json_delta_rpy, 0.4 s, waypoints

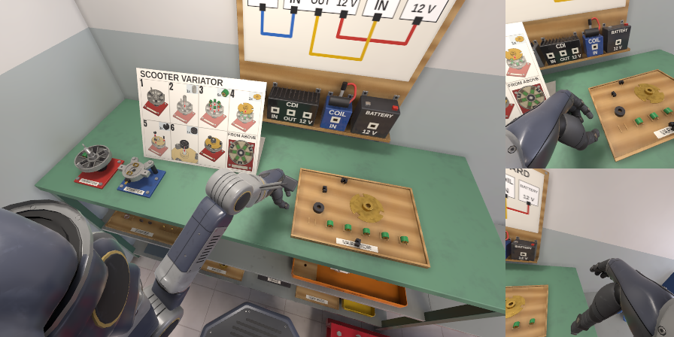R 339 -410 1130, 46 15 -87, 81 -46 36, 96, tips 15 -12 123, 21 106 124, 4 106 125, -13 107 122, -28 104 102. L 427 32 899, 5 -48 -87, -99 -11 1, 12, tips 15 -28 124, 15 -66 126, 6 -43 74, -10 -40 66, -21 -40 59. Base. Head 18 52. Camera 103 22 1423, 59 19 -78, 31 -95 0

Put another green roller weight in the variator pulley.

{"right": {"position": {"x": -0.2, "y": 0.1, "z": 0.1}}, "left": {"position": {"x": 4.4, "y": -108.1, "z": -37.4}, "rotation": {"roll": -5.7, "pitch": -1.1, "yaw": 0.2}, "thumb": {"thumb_x": 0.1, "thumb_y": 0.6, "thumb_z": 0.0}, "index": {"index_x": -0.3, "index_y": 0.1, "index_z": -0.8}, "middle": {"middle_x": -0.3, "middle_y": -0.8, "middle_z": -0.5}, "ring": {"ring_x": 0.0, "ring_y": -0.1, "ring_z": -0.8}, "little": {"little_x": 0.3, "little_y": 0.0, "little_z": 0.1}}, "head": {"pan": -0.1, "tilt": -0.1}}
